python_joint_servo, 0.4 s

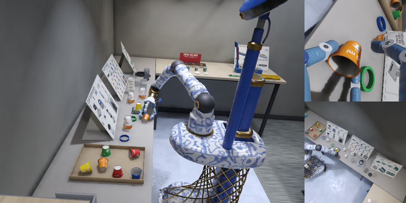R joints 66 68 9 76 30 87 -90, 384 -262 43, 21 85 -48, 90 1 43, 58, tips 0 -38 147, 31 18 146, -32 19 147. Torso joints 544. Base. Camera 358 1111 877, -1 -89 -46, -100 -3 7
arm.servo_j([1.156, 1.182, 0.165, 1.328, 0.528, 1.510, -1.576])
arm.gripper.move(0.058)
arm.move_thumb(0.000, -0.038, 0.147)
arm.move_index(0.031, 0.018, 0.146)
arm.move_middle(-0.032, 0.019, 0.147)
torso.move(0.544)
base.move(0.000, 0.000, 0.000)

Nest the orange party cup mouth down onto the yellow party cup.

arm.servo_j([1.080, 0.994, 0.125, 1.542, 0.498, 1.256, -1.558])
arm.gripper.move(0.060)
arm.move_index(0.033, 0.019, 0.146)
